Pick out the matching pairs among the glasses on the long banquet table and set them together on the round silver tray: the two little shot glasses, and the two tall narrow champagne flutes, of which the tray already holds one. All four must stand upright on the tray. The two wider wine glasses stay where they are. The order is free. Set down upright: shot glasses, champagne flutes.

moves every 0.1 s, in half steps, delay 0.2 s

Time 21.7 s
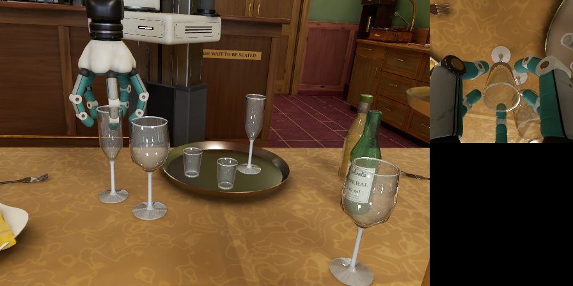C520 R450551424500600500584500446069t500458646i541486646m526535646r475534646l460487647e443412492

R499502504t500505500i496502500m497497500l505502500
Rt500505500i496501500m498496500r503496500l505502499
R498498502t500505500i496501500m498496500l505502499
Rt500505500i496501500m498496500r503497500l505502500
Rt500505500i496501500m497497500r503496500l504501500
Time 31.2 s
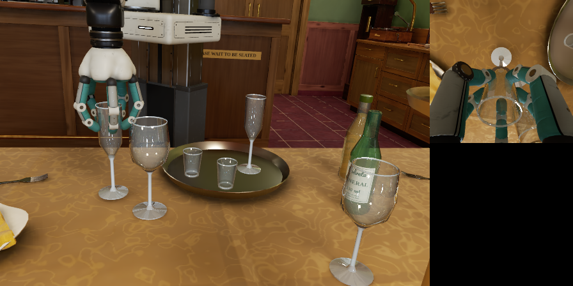C520 R450553424500600500584500446039t500473645i524492645m516522645r483524645l472491646e443414491

R498452502
R498470500
Rm483475483r515474484
hold
hold
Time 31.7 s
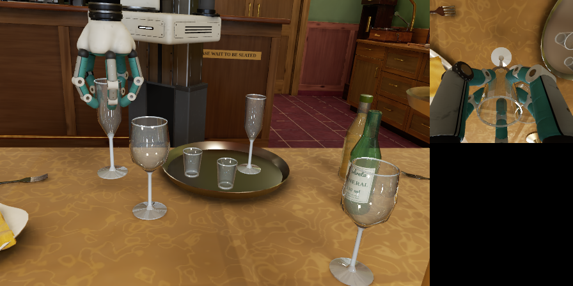C520 R450541424500600500584500446039t500473645i524492645m516522645r483524645l472491646e443408497

hold
R507492515500498500500
R516488527500496500500
R529484545500492500500
R541480562500488500500
R552476574498486500500
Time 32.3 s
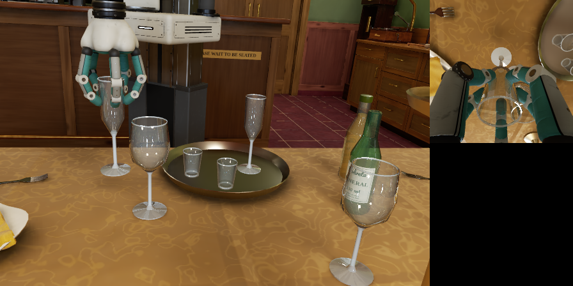C520 R452540427500600500585500448039t500473645i524492645m515522645r483524645l472491646e443406499

R557474579498484500500
R557474581500482500500i475512484m484475483l531510481
R559474579502480500500
R562474576502478498500
R566476573500476498500
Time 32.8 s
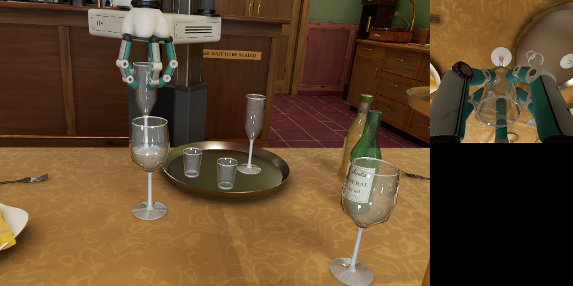C520 R466535446500600499592500460039t500473645i524492645m516522645r483524645l472491646e448397514

R569478570500474500500
R573482568502474500500
R573500561502474500500
R569524552502474498500
R551556536502482498500
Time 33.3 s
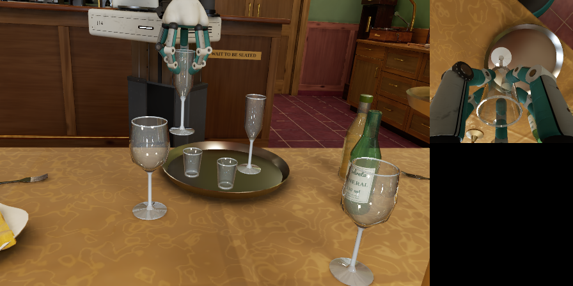C520 R485529465500600499598500483039t500473645i524492645m516522645r483524645l472491646e452392527

R528580522500490500500
R510582510
R500568502500498498500
R498548500
R498530502
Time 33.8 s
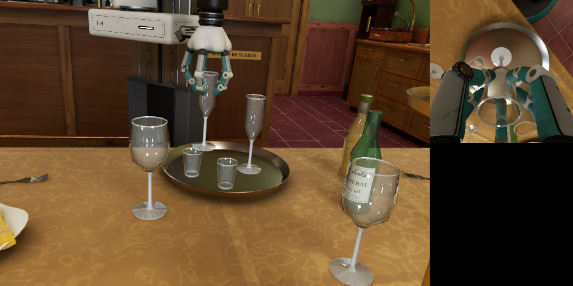C520 R497545474500600499600500497039t500473645i524492645m516522645r483524645l472491646e463398520

R498518502
R498510502
R498504500
hold
Rm485474483
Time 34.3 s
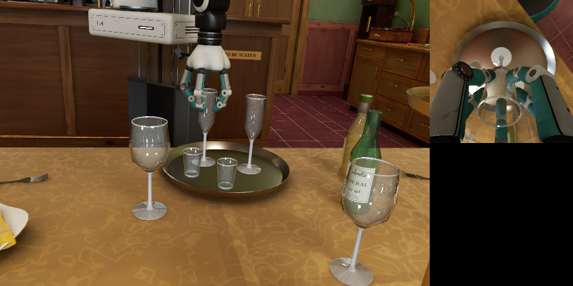C520 R497554474501600499600499498039t500473645i524492645m516522645r483524645l472491646e467402514

hold
R498498502i475512485r514474484
hold
hold
hold
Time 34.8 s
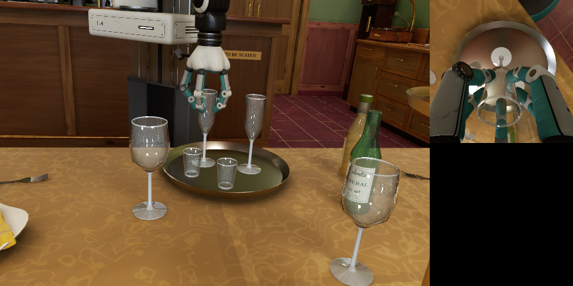C520 R497554474501600499600499498039t500472645i524492645m516522645r482524645l472491646e468402514

R498500500
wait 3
Rt500510495i487506493m492486493r508486493l517506492
R498500502t500501500i499500500m500499500r500499500l501500500
Rt500499500i501500500m500501500r499500500l499500500
Rr499500500
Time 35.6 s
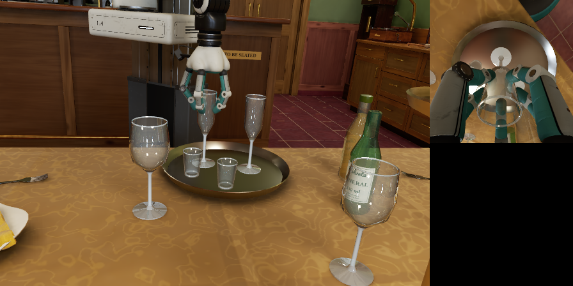C520 R497555474501600499600499498040t500472645i524492645m516522646r482524645l472491646e468402514

Rt500499500i501500500m500500499r500500499
Rm501500500l500500499
Rt500495500i505499500m503504500r497503500l496499500
Rt500489500i514496500m508510500r494508501l491497500
Rt500485500i517495500m509512500r491512501l487496500
R498496500t500486501i516495501m509512501r492512501l487496501
R498486500t500488501i513496501m508510501r493511501l488496501
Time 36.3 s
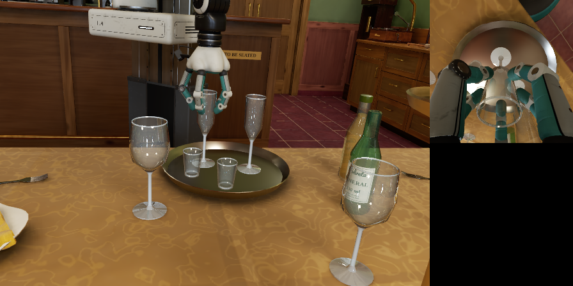C520 R497555474501600499600499498052t500466646i530490646m519527646r479528646l467489646e468402513

R498474502t500491501i510497501m506509501r494508501l491497501
R498456502m504506500r497505500l494498500
R498440502r499502500
R498428502
R498426502
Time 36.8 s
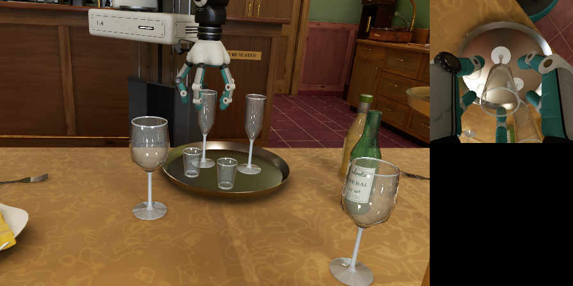C520 R497549474501600499600499498088t500448647i549484647m530542647r469543647l451484647e465399517

R498442500
R500464500
R500482500
hold
hold
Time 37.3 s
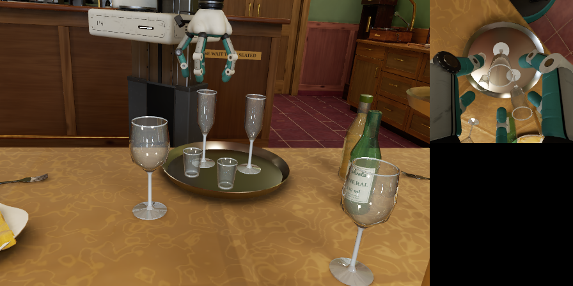C520 R497533474501600499600499498089t500447647i550484647m531543647r469543647l450484647e457393528

hold
hold
hold
hold
hold
